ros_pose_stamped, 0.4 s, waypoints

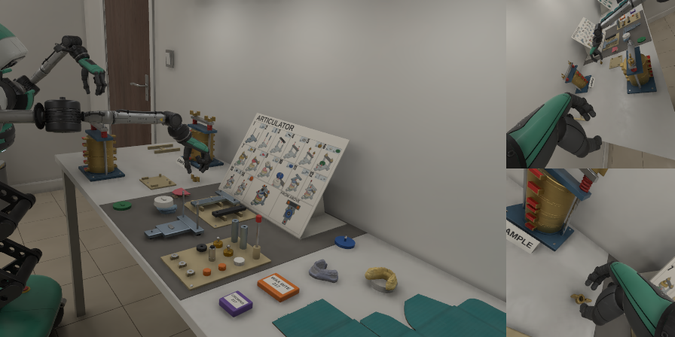R 769 -50 46, -1 1 -100, 93 37 -1, 33, tips 15 23 124, 24 71 126, 6 71 125, -10 40 66, -22 39 60. L 369 350 263, 0 -1 -100, -86 51 0, 36, tips 15 -21 124, 24 -72 125, 7 -73 125, -10 -40 66, -21 -39 59. Base. Camera 650 -1449 513, 22 93 -31, 98 -21 6
right_pose: {position: {x: 0.7687, y: -0.0497, z: 0.0461}, orientation: {x: -0.560, y: -0.829, z: -0.001, w: 0.006}}
right_gripper: {position: 0.0334}
right_thumb: {thumb_x: 0.0147, thumb_y: 0.0225, thumb_z: 0.1242}
right_index: {index_x: 0.0240, index_y: 0.0711, index_z: 0.1256}
right_middle: {middle_x: 0.0062, middle_y: 0.0709, middle_z: 0.1254}
right_ring: {ring_x: -0.0103, ring_y: 0.0402, ring_z: 0.0659}
right_little: {little_x: -0.0218, little_y: 0.0387, little_z: 0.0597}
left_pose: {position: {x: 0.3691, y: 0.3499, z: 0.2630}, orientation: {x: 0.493, y: -0.870, z: 0.004, w: 0.004}}
left_gripper: {position: 0.0362}
left_thumb: {thumb_x: 0.0147, thumb_y: -0.0210, thumb_z: 0.1242}
left_index: {index_x: 0.0239, index_y: -0.0717, index_z: 0.1251}
left_middle: {middle_x: 0.0068, middle_y: -0.0727, middle_z: 0.1252}
left_ring: {ring_x: -0.0101, ring_y: -0.0400, ring_z: 0.0657}
left_little: {little_x: -0.0213, little_y: -0.0387, little_z: 0.0591}
base: {forward: 0.0000, left: 0.0000, turn_left: 0.000}

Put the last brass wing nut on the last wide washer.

right_pose: {position: {x: 0.7680, y: -0.0516, z: 0.0151}, orientation: {x: -0.556, y: -0.831, z: -0.001, w: 0.007}}
right_gripper: {position: 0.0338}
right_thumb: {thumb_x: 0.0147, thumb_y: 0.0226, thumb_z: 0.1242}
right_index: {index_x: 0.0239, index_y: 0.0715, index_z: 0.1248}
right_middle: {middle_x: 0.0062, middle_y: 0.0708, middle_z: 0.1256}
right_little: {little_x: -0.0215, little_y: 0.0386, little_z: 0.0598}
left_gripper: {position: 0.0365}
left_thumb: {thumb_x: 0.0148, thumb_y: -0.0207, thumb_z: 0.1243}
left_index: {index_x: 0.0239, index_y: -0.0718, index_z: 0.1250}
left_middle: {middle_x: 0.0068, middle_y: -0.0728, middle_z: 0.1252}
left_ring: {ring_x: -0.0102, ring_y: -0.0399, ring_z: 0.0652}
left_little: {little_x: -0.0213, little_y: -0.0385, little_z: 0.0589}
